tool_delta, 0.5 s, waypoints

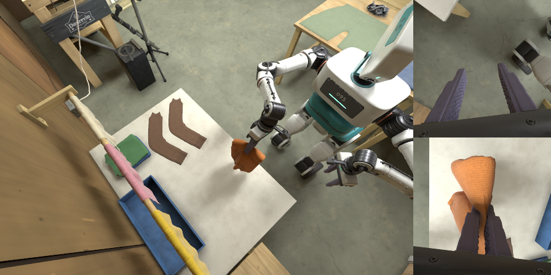R 159 919 359, -28 93 -23, -71 -36 -61, 8. L 525 981 241, 0 100 0, 7 0 100, 52. Base. Camera 1152, -3 91 42, 100 4 0

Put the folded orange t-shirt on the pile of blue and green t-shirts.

R554567569455501500497 L500500500 B500500500
